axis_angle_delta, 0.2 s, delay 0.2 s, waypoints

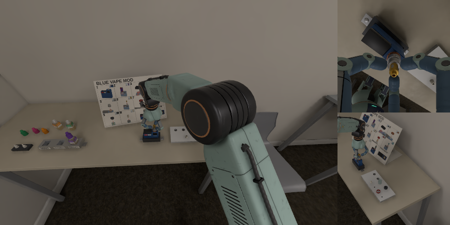R 510 268 959, 0 0 -100, 22 -98 0, 24, tips 0 -20 133, 17 10 133, -17 11 133. Camera 57 207 1498, 73 -3 -69, -4 -100 0

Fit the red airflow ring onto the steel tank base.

position: 0.0 0.0 2.0; gripper: 3.7; thumb: 0.0 -0.7 0.0; index: 0.6 0.3 0.0; middle: -0.6 0.3 0.0
